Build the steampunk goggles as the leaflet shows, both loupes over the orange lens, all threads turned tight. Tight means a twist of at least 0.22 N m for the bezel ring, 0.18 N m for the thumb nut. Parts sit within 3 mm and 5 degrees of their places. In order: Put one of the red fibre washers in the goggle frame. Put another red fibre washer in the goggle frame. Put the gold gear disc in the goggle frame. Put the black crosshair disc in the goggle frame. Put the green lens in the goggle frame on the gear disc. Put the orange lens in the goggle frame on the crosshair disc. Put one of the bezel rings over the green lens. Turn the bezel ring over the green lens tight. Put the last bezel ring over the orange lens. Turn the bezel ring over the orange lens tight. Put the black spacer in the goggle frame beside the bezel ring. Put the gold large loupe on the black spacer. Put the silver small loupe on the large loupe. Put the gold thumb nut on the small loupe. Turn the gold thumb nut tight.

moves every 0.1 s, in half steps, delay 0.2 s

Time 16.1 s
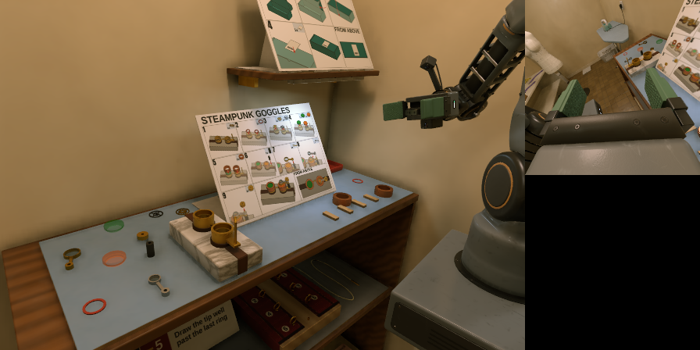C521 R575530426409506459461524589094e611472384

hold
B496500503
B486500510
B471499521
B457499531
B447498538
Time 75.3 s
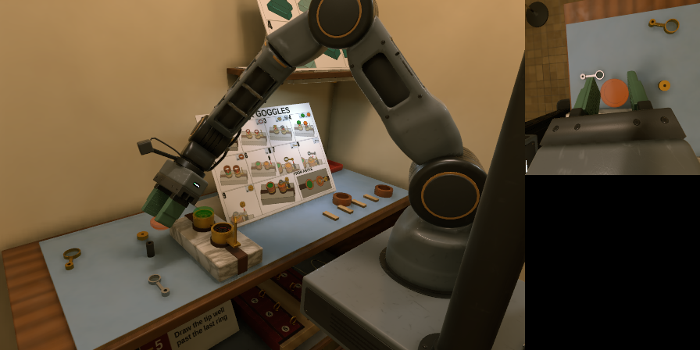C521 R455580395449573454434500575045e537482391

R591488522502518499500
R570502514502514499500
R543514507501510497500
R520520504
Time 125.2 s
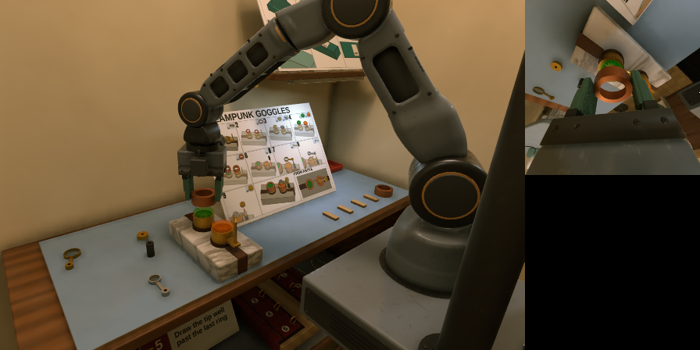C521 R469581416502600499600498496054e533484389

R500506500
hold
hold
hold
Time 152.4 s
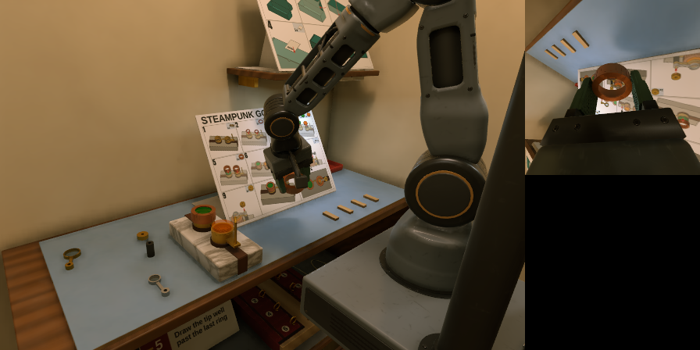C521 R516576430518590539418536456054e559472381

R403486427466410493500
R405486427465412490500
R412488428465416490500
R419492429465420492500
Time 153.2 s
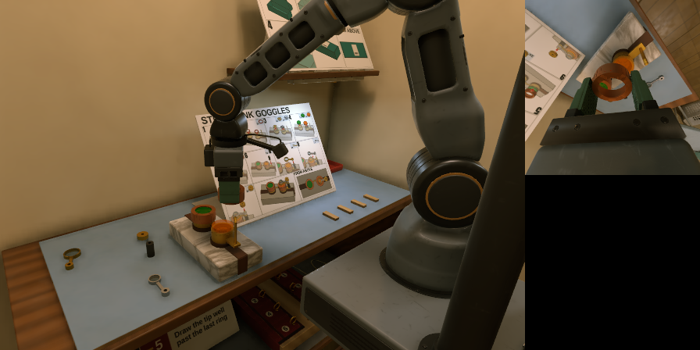C521 R482573402502600502516502401054e548475380

R497518497
R498512501
R498506501
hold
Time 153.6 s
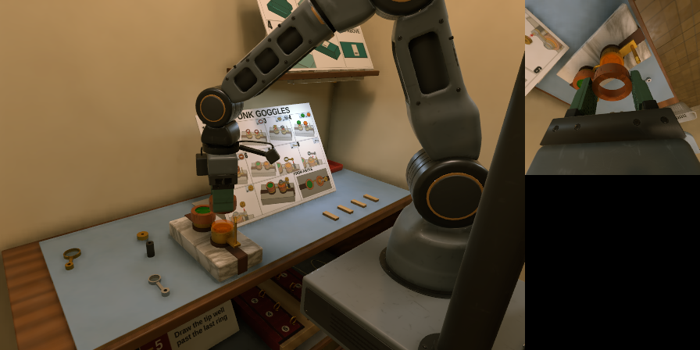C521 R481576401501600500519500402054e545476381

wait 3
R500500500
hold
hold
R501518502
R501536502
R501540502
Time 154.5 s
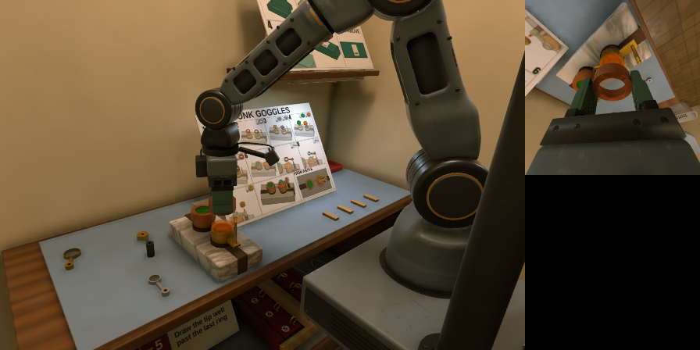C521 R481577401501600500519500402054e545477381

R500530500
R500522500
R500516500
R500514500
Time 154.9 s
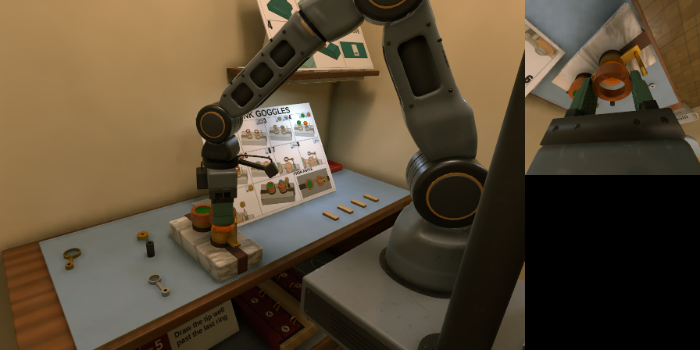C521 R481584401501600500519500402054e541479382

R500512500
R500512500
R500512500
hold
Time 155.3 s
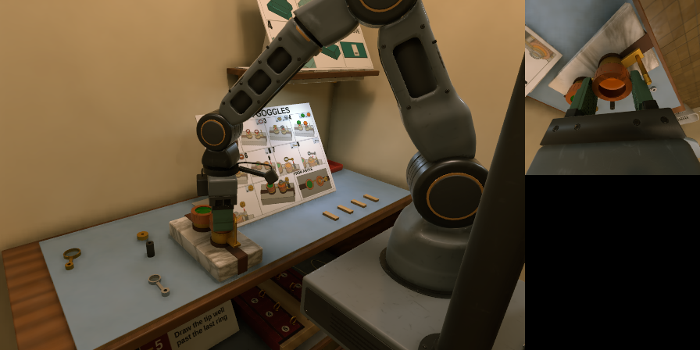C521 R481587401501600500519500402054e539480383

R500502500
hold
hold
R500508500
R500514500497508499500
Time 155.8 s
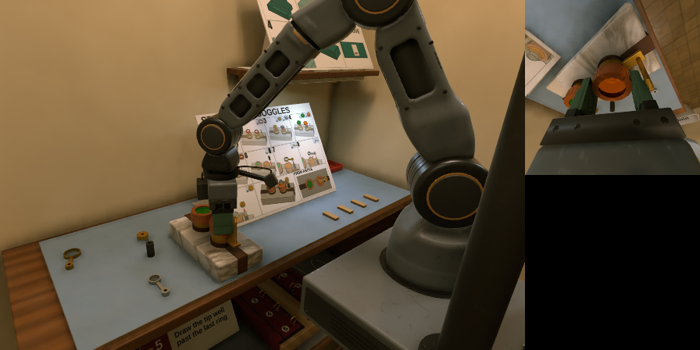C521 R481588401501600500519500402054e538480383

R501512502498550501500
R501504502500596500500
R503504501500618500500
R503504503500624500500
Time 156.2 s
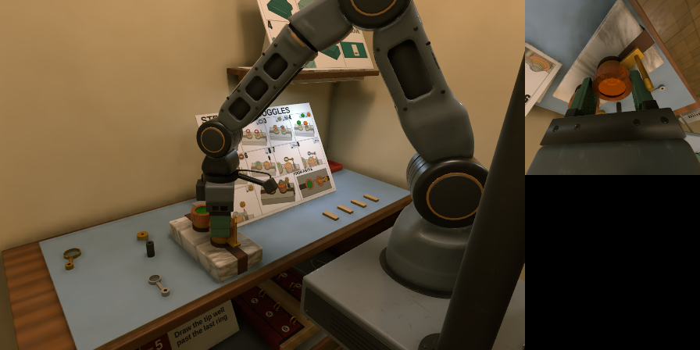C521 R481590401501600500485500401054e537480383

R503504501499624498500
R504504500500624500500
R504502500500624500500
R504502500500624500500
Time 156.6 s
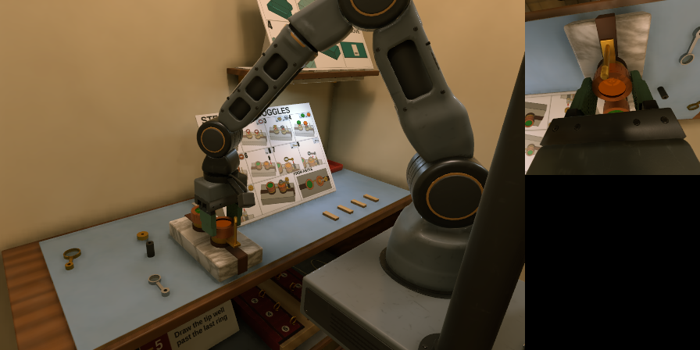C521 R481590402501600500409501459054e537480383

R504502500500618500500
R504502498500602500500
R504502498500562500500
R502502499500524500500
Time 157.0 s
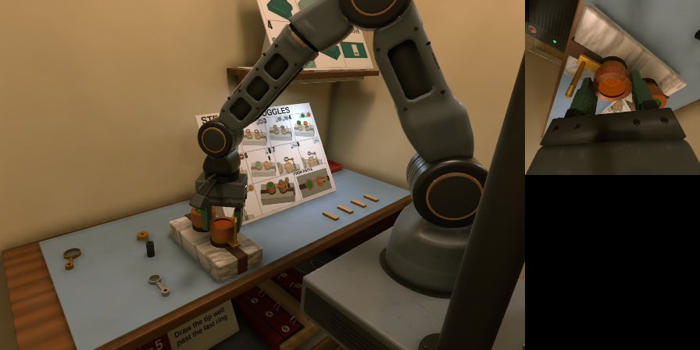C521 R481590402502600500404502529054e538480383

hold
R502502499
R502502499500500500510
R502502499500500500507
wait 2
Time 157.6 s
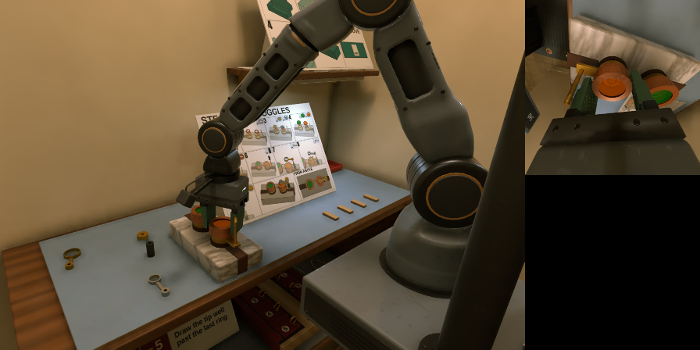C521 R481590402502600500408502539054e538480383

hold
hold
R500500500500492500500
R498500501500450500500
